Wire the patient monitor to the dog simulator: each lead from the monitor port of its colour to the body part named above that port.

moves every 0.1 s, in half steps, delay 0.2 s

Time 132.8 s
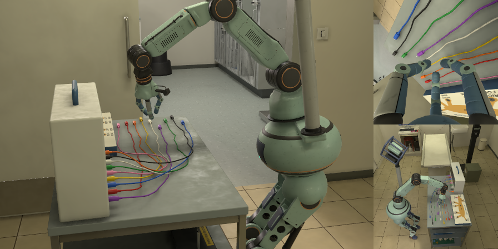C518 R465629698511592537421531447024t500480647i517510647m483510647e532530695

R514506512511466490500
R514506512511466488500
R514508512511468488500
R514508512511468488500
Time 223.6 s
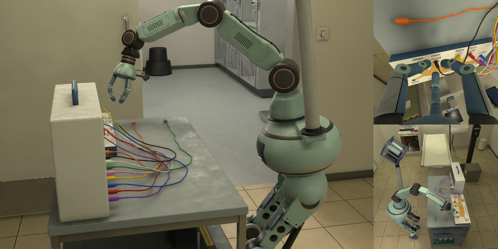C518 R433620725477593472470466411023t500481647i517510647m483510647e527534723

R554496503533488491500
R554498503535488493500
R554498503535486493500
R554502503534486493500
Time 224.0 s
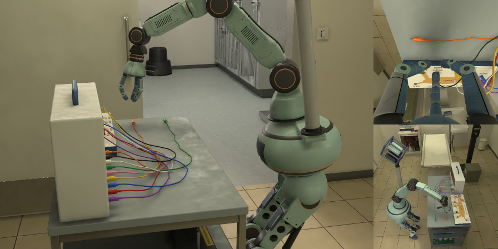C518 R445620727483598495478491403023t500481647i517510647m483510647e535526717

R554506503534488493500
R554508503534488493500
R554512503534488493500
R554518503534488493500
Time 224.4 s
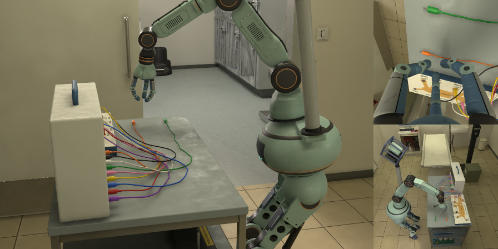C518 R457621728487597518488517402023t500481647i517510647m483510647e542520712

R552524504534488493500
R549528503535486493500
R549532503535488493500
R548538505534488493500
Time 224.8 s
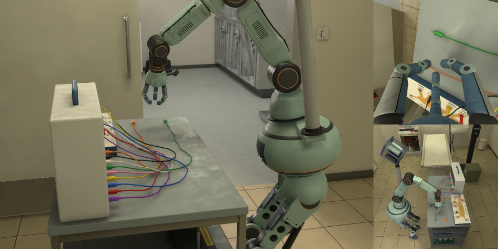C518 R469625729489590542499542409023t500481647i517510647m483510647e546518708

R542544507534488493500
R532550506532488494500
R521552508530488494500
R511548509520492496500
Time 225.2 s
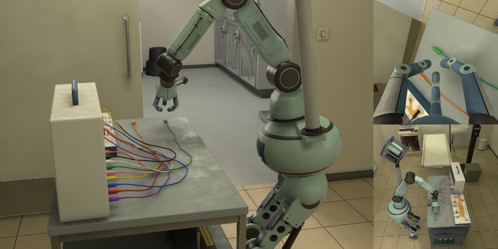C518 R478636731488576563510565424023t500481647i517510647m483510647e541521703

R504540507510496497500
R501522504
R501506502
hold
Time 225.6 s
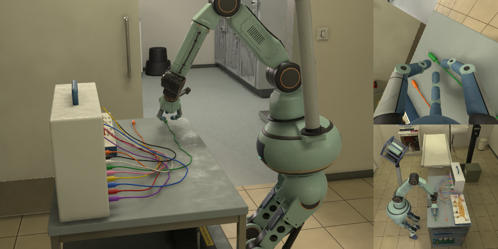C518 R479643733487572568514570429023t500481647i517510647m483510647e535526700

hold
hold
R494508513
R489516525
R488522529
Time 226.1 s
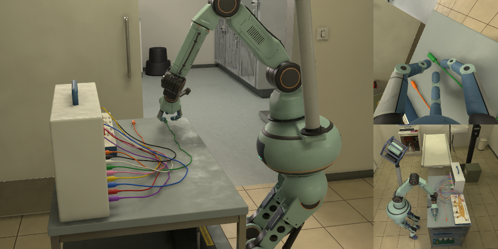C518 R479643733487572568513569429023t500481647i517510647m483510647e534527701

R491524524
R495522516
R497520509
R499512504
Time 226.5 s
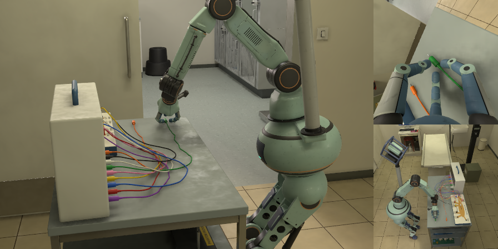C518 R477648739488572568513569429023t500481647i517510647m483510647e531530703

hold
Ri501504501m499504501
Rm499505502
Ri489497500m511497500
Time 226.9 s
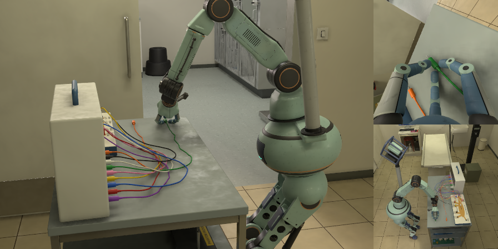C518 R477649739487572568513569429020t500481647i516507645m484506645e530530703

Ri483494495m517494495
Rm515495495
Ri491499497m509499497
hold
Rm508501497
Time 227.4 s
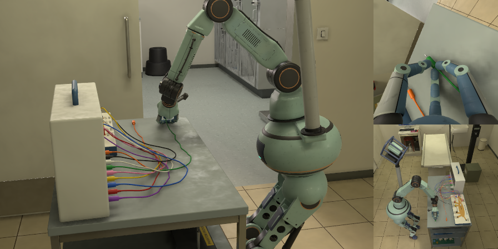C518 R477650740487572568513569429009t500481647i509503645m491503645e530531703

Rm508501497
hold
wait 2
R501484497498502501500
R501466496494504502500
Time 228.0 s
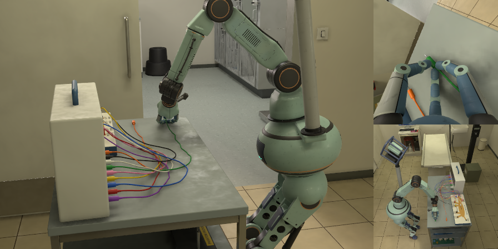C518 R477649740487572568513569429009t500481647i509503646m491503646e530531703

R501456496485506505500
R501456496479508507500
R501470496485506505500
hold
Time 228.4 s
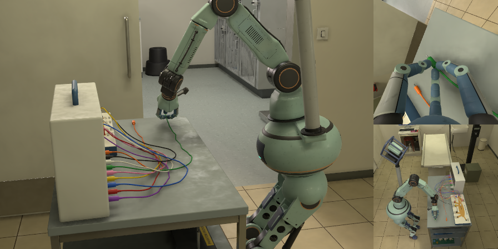C518 R477641738488578561508563422010t500481647i509504646m491504646e537524705

R500500500499502498500
hold
R500502500500500500500
hold
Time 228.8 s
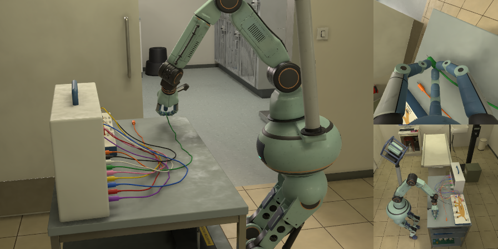C518 R477640738489579560507561421010t500481647i509504646m491504646e539523706

R500500500
R498498501
R491490499494502502500
R481480500487506504500
R470466499478510505500
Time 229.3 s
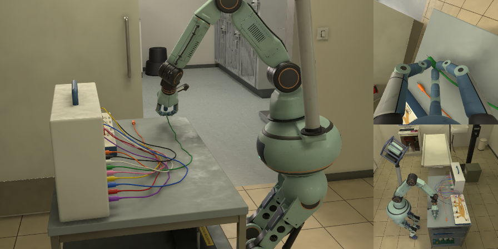C518 R477640738488580559507560420010t500481647i509504646m491504646e539522706

R461456498471514507500
R458454499467514509500
R458454499467514509500
R455456498465516509500
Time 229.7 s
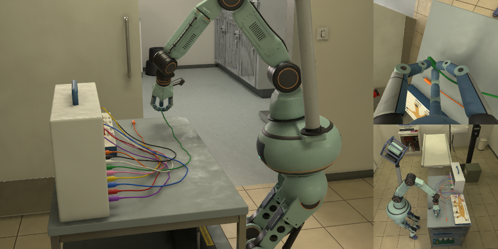C518 R470632737489588545497545411010t500481647i509504646m491504646e543520710

R455460498466516511500
R453466499466514511500
R449470498465514509500
R449478498467514509500
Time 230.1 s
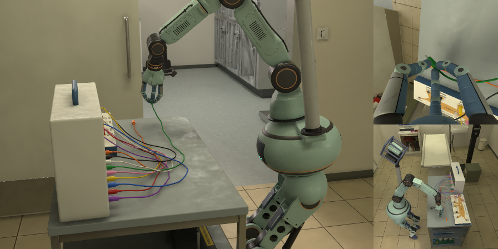C518 R459622736485597520482517403010t500481647i509504646m491504646e543519715

R447484498467516509500
R446492497467516509500
R444496497466514511500
R444500497466514511500
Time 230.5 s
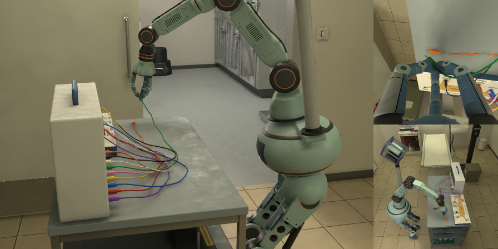C518 R449618735480598501472495404010t500481647i509504646m491504646e538524720

R444502497465516509500
R444502497465516509500
R442504498466516511500
R442504498468514511500
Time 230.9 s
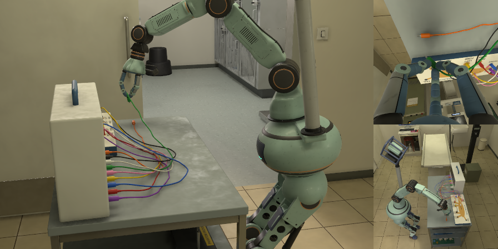C518 R436618734472594478463469413010t500481647i509504646m491504646e531531726

R442504498467514509500
R442506496465516509500
R440510497466516511500
R446518497468514511500
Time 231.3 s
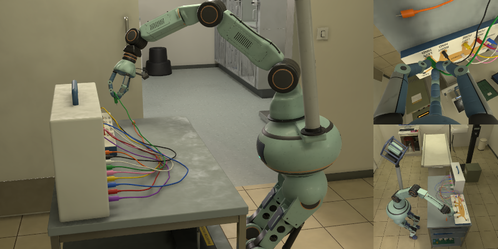C518 R423619733463584460457446428010t500481647i509504646m491504646e523542732

R455530498470514510500
R472538499479510507500
R487536500490506503500
R497522499496502501500
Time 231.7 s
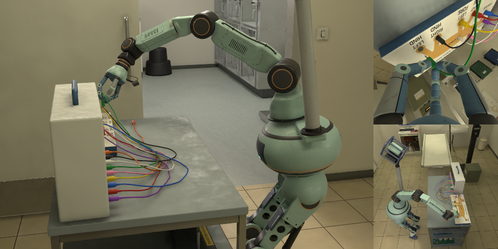C518 R412623732453570446455428447010t500481647i509504646m491504646e518553736

hold
hold
hold
hold
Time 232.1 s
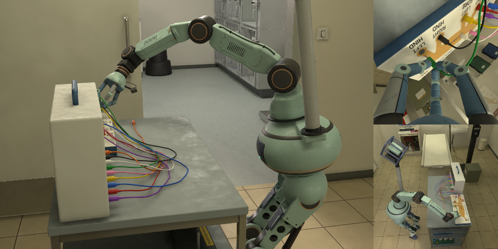C518 R411627732451568445455426450010t500481647i509504646m491504646e517554737

R501510502497504497500
R501520502494508494500
R501520502
R500514500
R500512500
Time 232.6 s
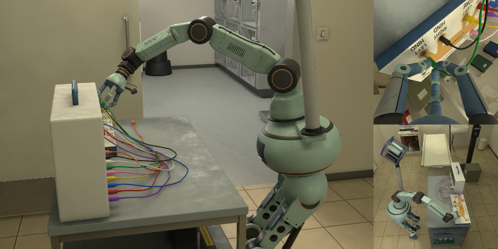C518 R411630732451568445451426453010t500481647i509504646m491504646e516555737

R500512500502500499500
R501512502508496499500
R501516502514492498500
R500518500512494498500
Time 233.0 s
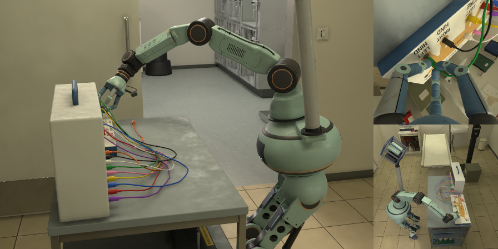C518 R411632732451568445451427452010t500481647i509505646m491505646e516556737

R500520500
R502522499
R502526499i492495496m508496496
R500528500i492493496m508494496
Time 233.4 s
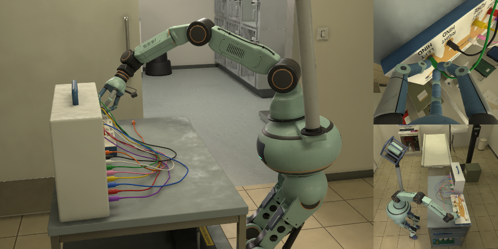C518 R411634733453571448453430446013t500481647i508508647m491508646e516557737

R500530500i492493496m508494496
R500528500
R500522500
R500520500
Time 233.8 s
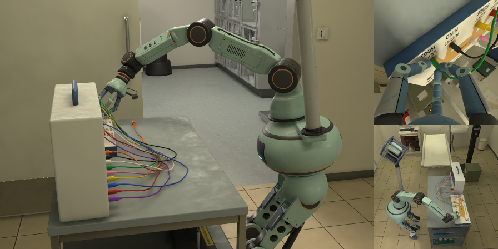C518 R412636733453571448453430446016t500481647i509511647m491511647e515557737

R500518500
R497502497
R494490494
R494490494
